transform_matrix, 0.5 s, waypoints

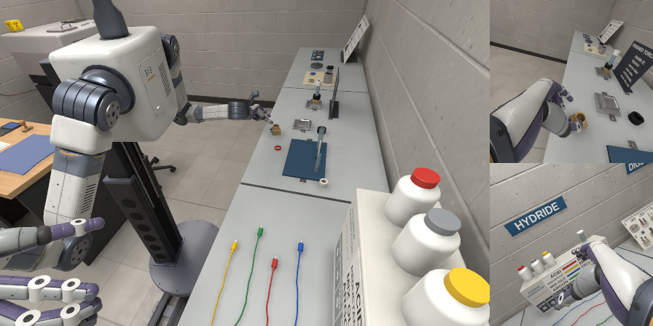R 262 -539 1272, 82 45 -35, 54 -82 21, 96, tips 15 -12 123, 21 106 124, 4 106 125, -13 107 122, -28 104 102. L 456 352 937, 75 15 -64, 19 -98 -2, 29, tips 15 -16 124, 16 -77 125, 6 -44 75, -10 -41 66, -22 -39 60. Base. Camera 464 -655 1513, -11 75 -65, 99 9 -6
right matrix: 0.188 0.536 0.823 0.262 0.360 -0.817 0.450 -0.539 0.914 0.212 -0.347 1.272; gripper: 0.096; thumb: 0.015 -0.012 0.123; index: 0.021 0.106 0.124; middle: 0.004 0.106 0.125; ring: -0.013 0.107 0.122; little: -0.028 0.104 0.102
left matrix: 0.633 0.185 0.752 0.456 0.106 -0.983 0.152 0.352 0.767 -0.017 -0.641 0.937; gripper: 0.029; thumb: 0.015 -0.016 0.124; index: 0.016 -0.077 0.125; middle: 0.006 -0.044 0.075; ring: -0.010 -0.041 0.066; little: -0.022 -0.039 0.060
base: 0.000 0.000 0.000

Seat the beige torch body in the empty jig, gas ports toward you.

right matrix: 0.189 0.536 0.823 0.262 0.360 -0.817 0.450 -0.539 0.914 0.212 -0.347 1.272
left matrix: 0.632 0.193 0.751 0.477 0.119 -0.981 0.153 0.355 0.766 -0.007 -0.643 0.906; little: -0.021 -0.039 0.060
